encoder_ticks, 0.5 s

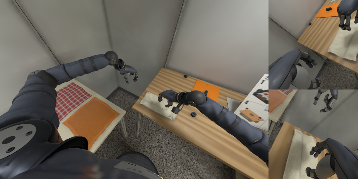R joints 54 40 -67 112 54 -57 10, 500 -46 65, 11 5 -99, 54 83 10, 36, tips 15 21 124, 24 72 125, 6 73 125, -10 40 66, -21 39 60. L joints 71 57 -71 104 78 -58 4, 557 206 135, 0 0 -100, -75 66 0, 36, tips 15 -21 124, 24 -72 126, 6 -73 125, -10 -40 66, -21 -39 59. Torso joints 714. Base. Head 20 49. Camera 124 26 573, 62 23 -75, 34 -94 0
2660,2499,1286,3326,2659,1404,2157,36,15,21,124,24,72,125,6,73,125,-10,40,66,-21,39,60,2855,2698,1236,3233,2941,1390,2094,36,15,-21,124,24,-72,126,6,-73,125,-10,-40,66,-21,-39,59,714,0,0,2048,2276,2601

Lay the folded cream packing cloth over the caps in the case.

2753,2397,1256,3112,2952,1348,1798,36,15,21,124,24,72,125,6,73,125,-10,40,66,-21,39,60,2853,2699,1236,3235,2937,1391,2097,36,15,-21,124,24,-72,126,6,-72,125,-10,-40,66,-21,-39,59,714,0,0,2048,2276,2601
